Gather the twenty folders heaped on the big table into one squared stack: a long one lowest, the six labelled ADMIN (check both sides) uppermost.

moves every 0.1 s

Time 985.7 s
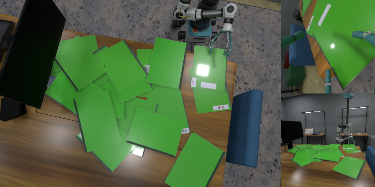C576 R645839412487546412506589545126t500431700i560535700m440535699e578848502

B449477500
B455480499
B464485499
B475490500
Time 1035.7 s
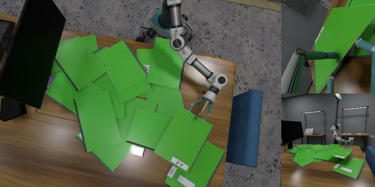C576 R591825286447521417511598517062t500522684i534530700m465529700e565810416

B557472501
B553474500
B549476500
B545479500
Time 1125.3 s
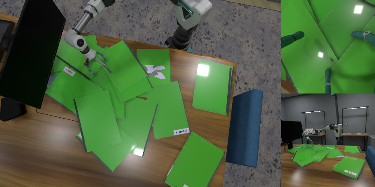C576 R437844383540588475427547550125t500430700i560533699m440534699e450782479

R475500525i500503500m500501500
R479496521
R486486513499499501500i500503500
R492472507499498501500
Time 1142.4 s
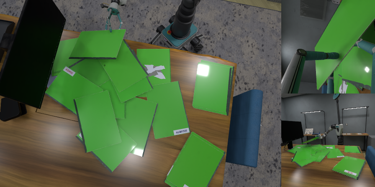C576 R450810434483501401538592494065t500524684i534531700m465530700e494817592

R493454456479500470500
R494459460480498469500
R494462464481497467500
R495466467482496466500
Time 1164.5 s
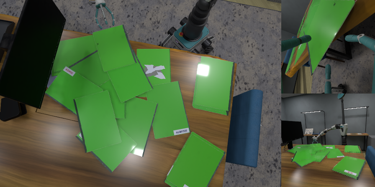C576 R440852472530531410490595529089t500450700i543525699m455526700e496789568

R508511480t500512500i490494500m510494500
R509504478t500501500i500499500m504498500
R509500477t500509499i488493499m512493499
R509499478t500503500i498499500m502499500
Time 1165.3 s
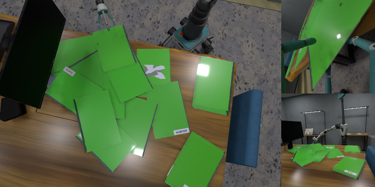C576 R444851460530529409491596528065t500461699i533519699m466520699e496791564

R502492499
hold
hold
Rm500499500
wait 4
R501499500m501499500
hold
hold
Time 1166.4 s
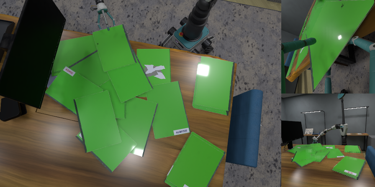C576 R444850460530529409491596528065t500461699i533519699m466520699e496790565

hold
Rt500512500
Rt500512501
Rt500522495
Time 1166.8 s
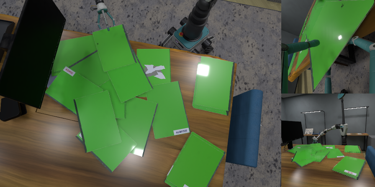C576 R444850460530529409491596528057t500472700i533519699m466520699e496790565

Rt500521494
Rt500521493
Rt500517494
Rt500516495
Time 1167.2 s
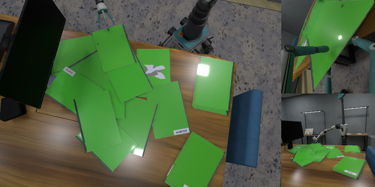C576 R444850460530529409491596528040t500498691i533519699m467520699e496790565

Rt500514496
Rt500513496
Rt500513496m500499500
Rt500513495
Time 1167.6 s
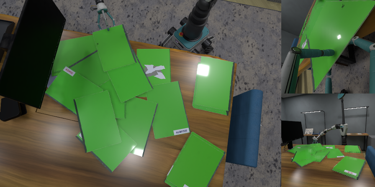C576 R444850460530529409491596528048t500512688i533521699m467522700e496790565

Rt500513494
Rt500515492
Rt500516491m501494500
R502495501t500517489e498494500
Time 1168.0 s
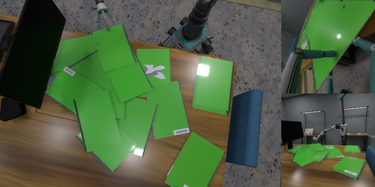C576 R444849460530529409490596527054t500517686i534524699m466526700e496790565

R502487501t500518488
R501474499499501498500
R500460496497502496500
R498452484497505489500
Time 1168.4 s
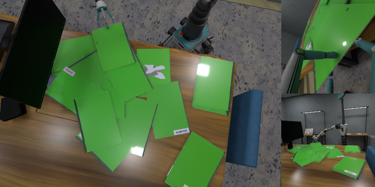C576 R444840459529527408494596526059t500521684i534528699m466528700e495786568

R495449466499508480500t500513494
R492451451501511472500
R491454443502512467500t500513493i499490500e489489472
R491459446503512466500t500516489
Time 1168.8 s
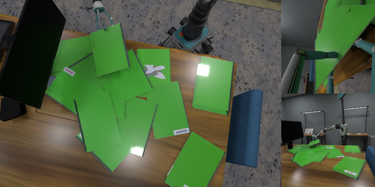C576 R440824443525519405527593526061t500521686i534529700m466528700e493781564

R493463451503511465500t500517487
R494468458504510464500t500517487
R495472462504509463500
R495475466504509463500
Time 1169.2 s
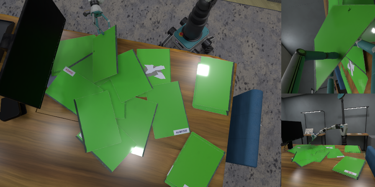C576 R437813428522515403565571525062t500523684i534530699m466529700e490778556

R496478469504508463500
R496479472504508463500
R496481474504507463500e497489479
R497481475504507463500
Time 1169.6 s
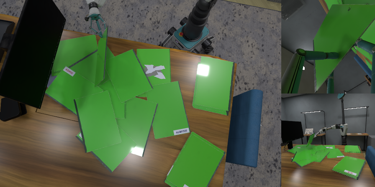C576 R435806419519511402591536521062t500523684i534530699m466529700e489775549

R497482476504507462500
R497482476504506462500
R497483477504506462500
R498483478503505465500
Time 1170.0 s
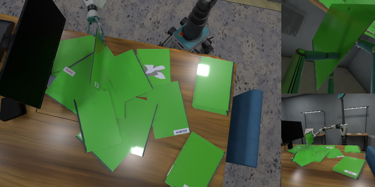C576 R434800411516509402598492515062t500523684i534530699m466529700e488772543

R498485480503505468500
R499488485502503476500
R500494492501502486500
hold
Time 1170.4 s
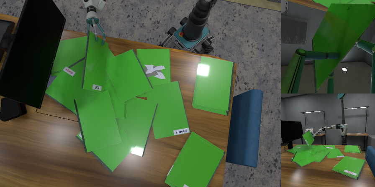C576 R432796406515507401593466511062t500523684i534530699m466529700e488770539

hold
hold
hold
R507503497499503509500
R512506494498507519500
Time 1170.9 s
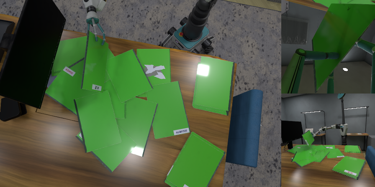C576 R433796406514507401594468511062t500523684i534530699m466529700e488770540

R517509492499510527500
R519509491500511532500
R521510490501512534500
R522510489502512535500
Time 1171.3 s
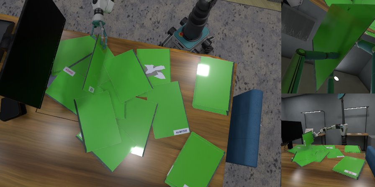C576 R437800402499509400600501499062t500523684i534530699m466529700e489776549

R522510489504512535500
R521510490506512536500
R520510490507512535500
R519510490508512535500
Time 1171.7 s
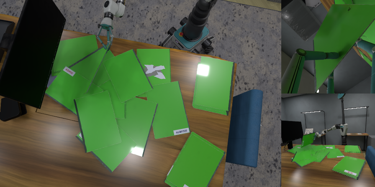C576 R443804399481512402590541488062t500523684i534530699m466529700e495794552

R518509490510512534500
R518509490511512533500
R519509489513512533500
R520510488514512532500
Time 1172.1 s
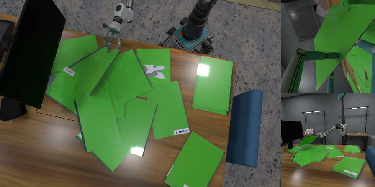C576 R448807396463514408565574485063t500523684i534530700m466529700e501808548

R521510487516512532500e510518478
R522512486517512530500e508513475
R525513484519514528500e507510468
R527514482519517525500e508509458
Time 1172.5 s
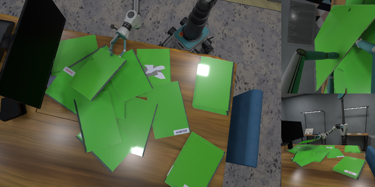C576 R453811392446515418533594495063t500523684i534530700m466530700e504813540

R532518478519522520500e516513442
R536521475517526514500e527517426
R541523471513531507500
R542523470508534502500
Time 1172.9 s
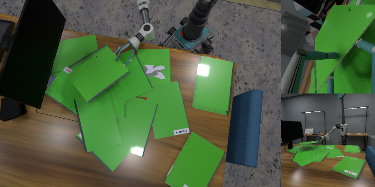C576 R462818385422518440516598509063t500523684i534530700m466530700e512818517

R539522473504532499500
R533518478502527498500
R522512487501518499500
hold
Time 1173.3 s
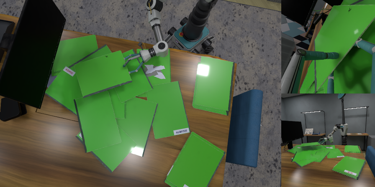C576 R472825379408521468520598507063t500523684i534530700m466530700e530820491

R504502499
hold
hold
hold
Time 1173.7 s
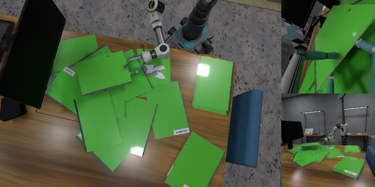C576 R473825379407521471520598506063t500523684i534530700m466530700e531820489

B502501503
B506505511
B511511523
B517518535
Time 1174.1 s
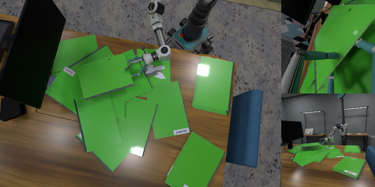C576 R477825371408521467520598507063t500523684i534530700m466530700e532820482

B523523546
B527528555
B531531563
B533534570
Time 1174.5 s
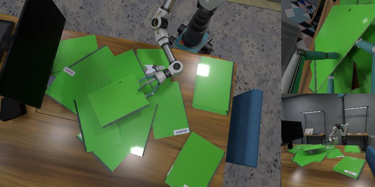C576 R502825331414521453519598510063t500523684i534530700m466530700e538820450

B535535574
B536537575
B536537575
B534536573
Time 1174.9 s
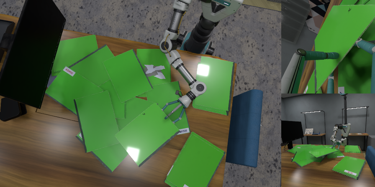C576 R546825285427521435516598514063t500523684i534530700m466530700e554820409

B532533569
B530530563
B526526555
B521522545
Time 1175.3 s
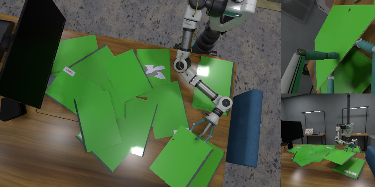C576 R592826254442521422513598517063t500523684i534530700m466530700e574820378

B516516534
B511510522
B505504510
hold
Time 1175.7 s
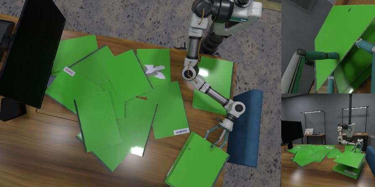C576 R611826245447521418511598518063t500523684i534530700m466530700e583820368

hold
hold
hold
hold
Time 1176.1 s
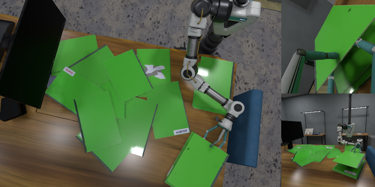C576 R609825246448521418511598518063t500523684i534530700m466530700e583820368

R504511500500500500500
R506522499501499500500
R507532498502499500500
R507534498502499499500
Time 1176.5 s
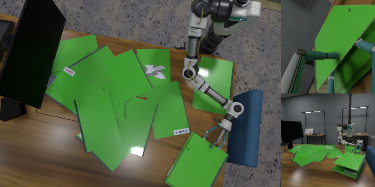C576 R611831245448523418512597519063t500523684i534530700m466530700e585821369

R506531499
R504525500
R502515500
hold
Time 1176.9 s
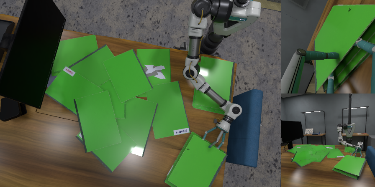C576 R612840245449524418513597521063t500523684i534530700m466530700e587822370

R501502501
hold
hold
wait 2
Rt500486509i503502500m495503500
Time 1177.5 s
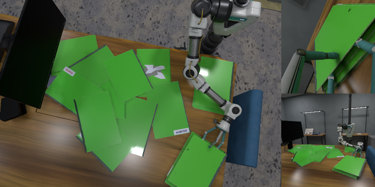C576 R612841245449524418513597521063t500523684i534530700m466530700e587823370

Rt500481511i504503500m491505500
Rt500481510i506503500m488507499
Rt500488505i505503500m495503500
Rt500501499i502500500m502499500
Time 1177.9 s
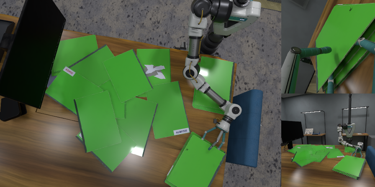C576 R612841245449524418513597520061t500502695i540534700m457535700e587823370

R501501501t500506498i498497500m509496501
Rt500507497i494494500
Ri493494500m503498500
Ri494496500
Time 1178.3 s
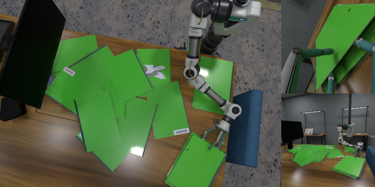C576 R612841245449524418512597520056t500509692i535530700m464531700e587823370

Ri496498500
Ri499500500
Ri502502500
Ri505504500
Ri508504500
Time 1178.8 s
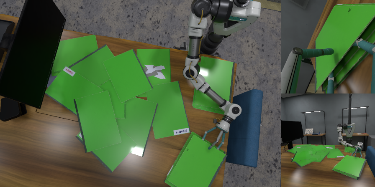C576 R612841245449524418512597520058t500509692i536532700m463532700e587823370

Ri508503499
R501500501501500500500t500484504i489482500m515485499
R500498500507500496500t500456507i490483500m512485499
R500496499514500491500t500456507i495489500m506487499
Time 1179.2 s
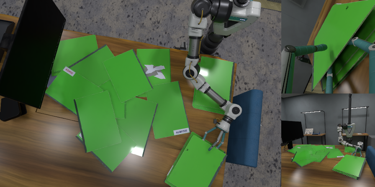C576 R612841245449529419515596525046t500480698i531519700m474519699e587823370

R503495503518500488500t500463503i508502500m489500500
R507495508518500488500t500478500i515507499m481507500
R511494515515500491500t500485500i513507500m479510500
R513492519511500493500t500492500i507504500m484508499
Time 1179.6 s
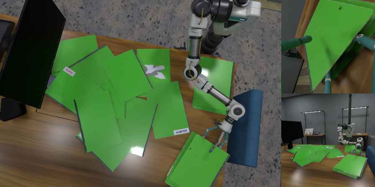C576 R614840248454550426526587542092t500449700i545526699m454526699e588821369

R514480522510500494500i503502500m494503500
R512465522510500494500m502500500
R494457522511500494500m504498501
R471458521511500494500m504499500
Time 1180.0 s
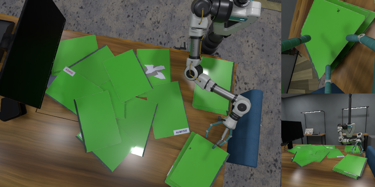C576 R616830256459561433532579552095t500447700i547527699m453527700e590820367

R447470520509499495500m502499500
R432483518507499496500
R424492517506499497500i499499500
R422496516505500497500
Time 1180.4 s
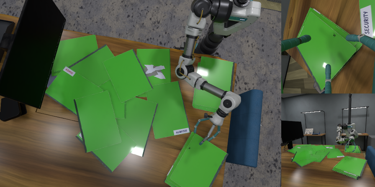C576 R593825262463569438535572559094t500447700i546527699m454527699e575820369

R421496516505500497500
R422497516505499497500
R422496516505499497500
R422497516505499498500
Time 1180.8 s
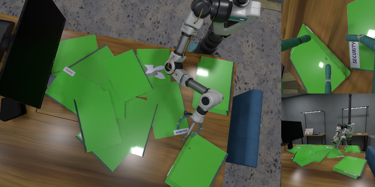C576 R566824267467574442538567564093t500447700i546526699m454527699e558821376

R422497516505499498500e456493519
R422497515505499498500e458491519
R422496515505499497500e460489519
R422496516505499497500e461486519
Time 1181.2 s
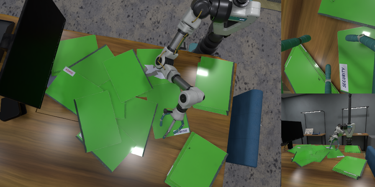C576 R540823272470578446539562568093t500447700i546526699m454527699e543819383

R421496516505499497500e462484518
R421496516505500498500e464482517
R422497516505500498500e466480516
R422496516505499498500e468478514
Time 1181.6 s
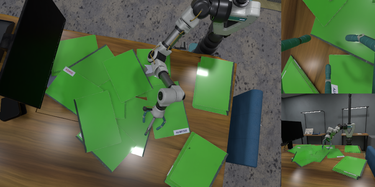C576 R513823277473583451540556572093t500447700i546526699m454527699e531814389

R422496516505499497500e470476512
R422496516505499497500e472474509
R424496515504499497500e475473506
R427496515504499498500e478472503
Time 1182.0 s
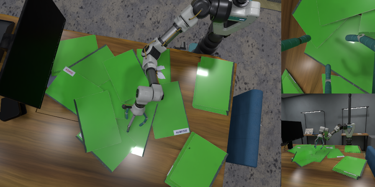C576 R487822282477586455541550576093t500447700i546526699m454527699e521806393

R438497513503499498500
R452498511503500499500
R471498507
R486499504
